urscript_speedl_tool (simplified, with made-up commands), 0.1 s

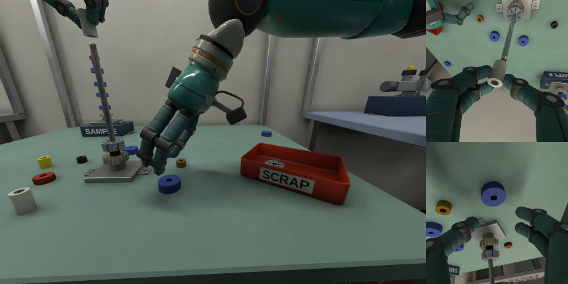R -80 101 242, -47 88 2, -23 -10 -97, 48, tips 0 -33 146, 12 32 147, -12 32 146. L -200 -119 290, 23 86 45, -97 19 14, 11, tips 0 15 145, 12 -14 147, -12 -11 146. Base. Head -19 18. Camera 164, 0 30 95, 100 0 0

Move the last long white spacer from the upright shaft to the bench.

right: speedl(in_tool([-0.028, 0.000, -0.040, 0.00, 0.00, 0.00]), a=5)
right: rq_move(157)
right: set_thumb([0.000, 0.000, 0.000])
right: set_index([0.000, 0.000, 0.000])
right: set_middle([0.000, 0.000, 0.000])
left: speedl(in_tool([0.100, -0.016, 0.005, 0.12, 0.04, 0.21]), a=5)
left: rq_move(255)
left: set_thumb([0.000, 0.016, -0.001])
left: set_index([0.000, -0.016, 0.001])
left: set_middle([0.000, 0.000, 0.000])
set_base([0.000, 0.000, 0.00])
set_head([0.00, 0.00])
